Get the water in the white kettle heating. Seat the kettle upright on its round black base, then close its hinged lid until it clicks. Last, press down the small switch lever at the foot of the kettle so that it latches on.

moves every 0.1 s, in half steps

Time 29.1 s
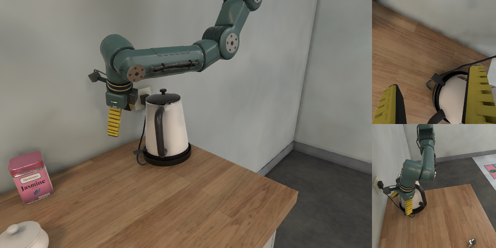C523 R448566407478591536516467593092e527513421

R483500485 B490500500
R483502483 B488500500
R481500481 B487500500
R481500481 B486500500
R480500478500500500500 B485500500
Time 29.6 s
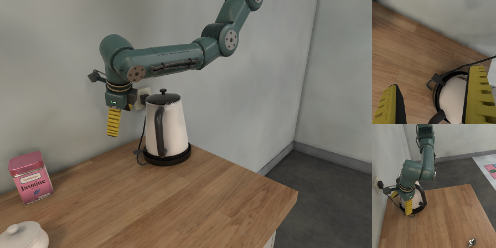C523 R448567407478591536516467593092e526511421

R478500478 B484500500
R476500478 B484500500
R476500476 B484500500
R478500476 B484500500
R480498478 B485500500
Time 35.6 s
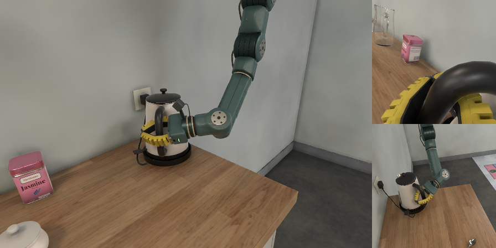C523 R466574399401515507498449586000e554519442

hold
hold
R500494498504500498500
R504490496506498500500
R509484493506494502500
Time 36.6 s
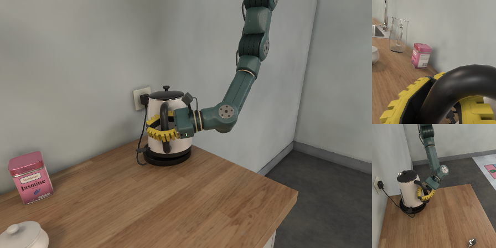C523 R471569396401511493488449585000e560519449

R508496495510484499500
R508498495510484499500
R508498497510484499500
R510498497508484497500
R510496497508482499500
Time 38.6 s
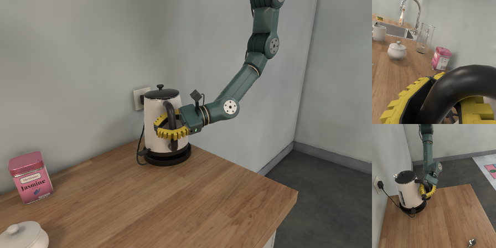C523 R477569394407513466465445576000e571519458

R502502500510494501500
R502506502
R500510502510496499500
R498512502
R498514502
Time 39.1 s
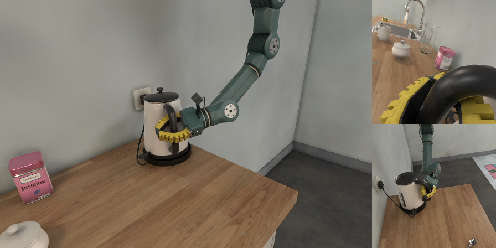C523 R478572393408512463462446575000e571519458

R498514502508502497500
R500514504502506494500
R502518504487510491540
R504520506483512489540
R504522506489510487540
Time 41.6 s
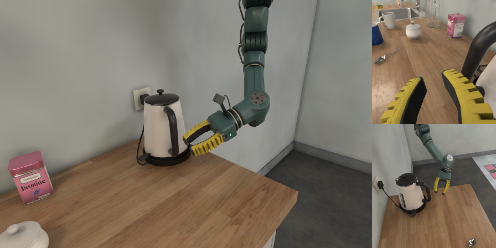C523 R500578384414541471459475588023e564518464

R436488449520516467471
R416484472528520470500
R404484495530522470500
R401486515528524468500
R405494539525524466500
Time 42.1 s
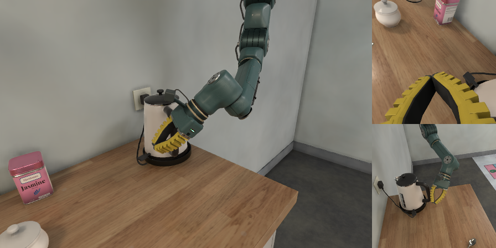C523 R476574380427568499466465588000e558516442

R412504554521524465500
R425522569515526463500
R438534576509528463500
R456546577502526466500
R473550570498522472500
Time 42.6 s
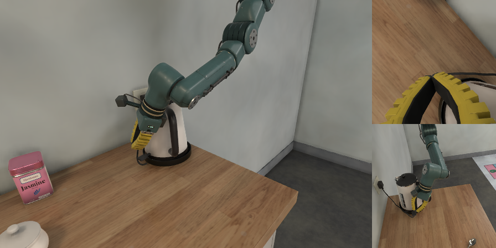C523 R460583397455587518475468591000e543511430

R488550555497518480500
R495546540499512486500
R502540526499506492500
R503536518
R503536508
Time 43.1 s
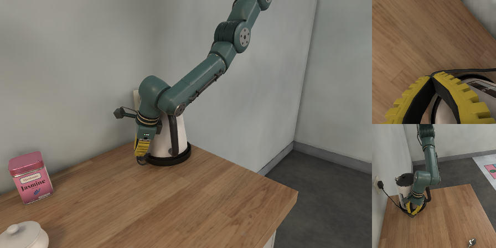C523 R459594406465592520479472594000e537509429

R502530502500500500500
R502528502
R502528502
R502522502
R504518502
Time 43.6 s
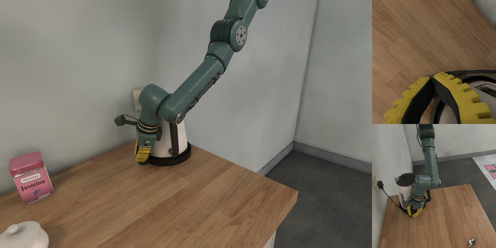C523 R458599406466592521479471593000e534508426

R504516502
hold
hold
R504506500
R502496500
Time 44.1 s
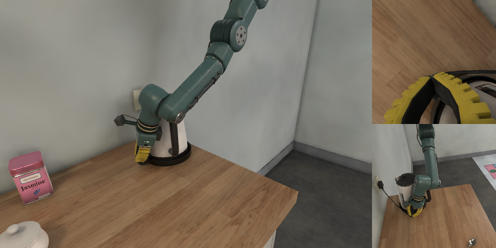C523 R458599406466592520479472594000e534508426

R500476494
R499452490500500502540
R495432484500500502540
R497426480500500500540
R500424476500502500540
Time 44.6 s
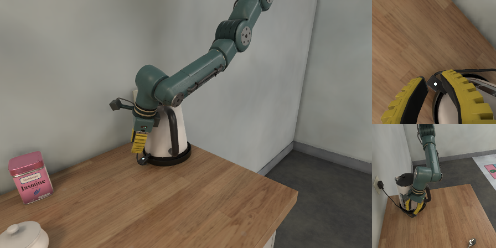C523 R458584402465592520479472594031e538509429

R500426476500502500540
R500428474502500500540
R500434476502500500540
R499452482
R501470488500500498500
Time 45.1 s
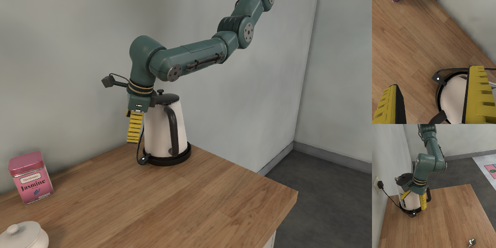C523 R458567396465591520480471594092e539506428

R500486494
R500496498
hold
hold
hold
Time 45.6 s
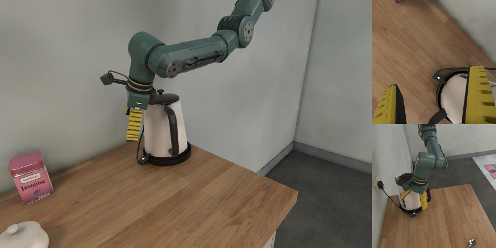C523 R458566396465592520479472594092e538506427

hold
hold
hold
hold
hold
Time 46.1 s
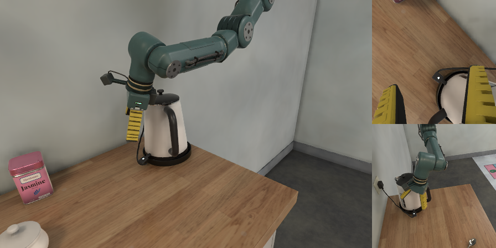C523 R458566396465592520479472594092e538506427

done
